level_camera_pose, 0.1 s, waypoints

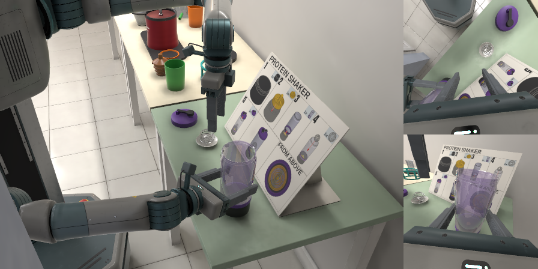R 92 723 727, 69 30 66, 69 0 -72, 85. L 37 651 898, 0 100 0, 32 0 95, 70. Base. Camera 820, 0 62 79, 100 1 0
R523681432569530566569500428085 L509663475500600500532500595070 B500500500

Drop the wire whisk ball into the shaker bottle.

R523681432569531566569500428073 L505677493500600500505500600070 B500499499
